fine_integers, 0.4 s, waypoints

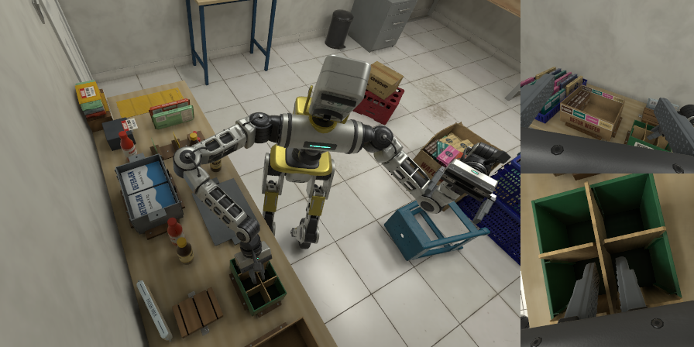R 518 -182 79, 42 25 -87, 51 -86 0, 20. L 421 266 497, 76 -65 -7, -65 -76 -5, 110. Base. Camera 800 -252 1067, -59 5 -81, -5 99 9
51845,-18227,7860,-28101,-7674,-7403,2034,42135,26605,49672,18808,-7502,17895,11000,0,0,0

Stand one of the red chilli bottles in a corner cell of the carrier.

51855,-18235,9110,-28072,-7642,-7467,2020,42141,26598,49676,18808,-7503,17892,11000,0,-6,-1
